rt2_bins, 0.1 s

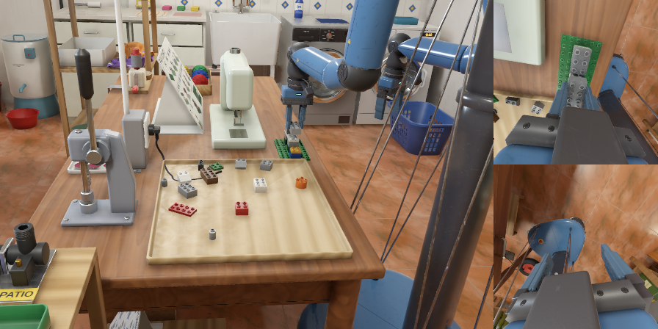R 253 -222 881, 0 0 -100, 0 -100 0, 94. L 412 69 857, 0 0 -100, -62 -78 0, 31. Base. Camera -458 1115 1353, 65 -63 -43, -68 -73 4

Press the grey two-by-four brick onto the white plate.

0 128 128 128 128 128 128 0 128 128 123 128 128 128 201 128 128 128
